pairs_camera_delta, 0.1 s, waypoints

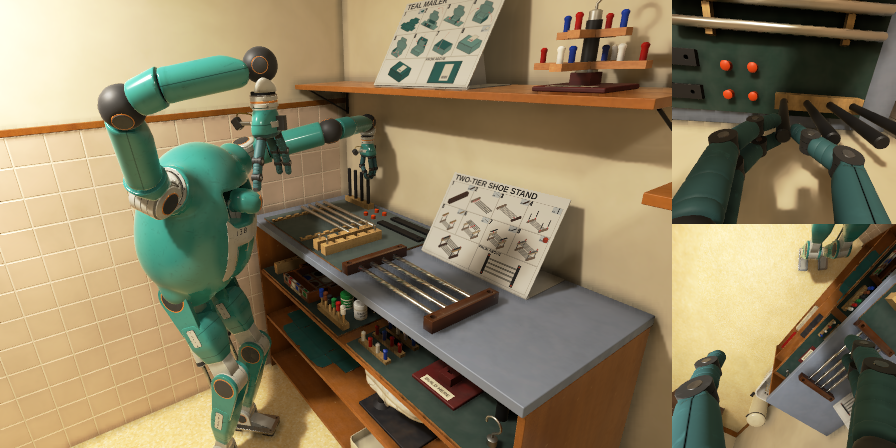R -146 -109 956, 4 93 35, 27 -35 90, 126, tips 0 -75 146, 12 74 147, -12 74 147. L 144 -218 1904, 4 94 35, -55 -27 79, 7, tips 0 14 146, 12 -11 147, -12 -8 147. Base. Camera 1485, -4 -93 -36

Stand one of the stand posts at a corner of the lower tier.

R: position x=+0 y=+0 z=+0 rotation rx=+0.2 ry=+0.5 rz=+0.3 | L: position x=+0 y=-26 z=-12 rotation rx=+0.0 ry=+0.6 rz=+0.1 grip=-7 thumb thumb_x=+0 thumb_y=-11 thumb_z=-5 index index_x=+0 index_y=+9 index_z=-3 middle middle_x=+0 middle_y=+7 middle_z=-4 | base forward=+0 left=+0 turn_left=+0.0
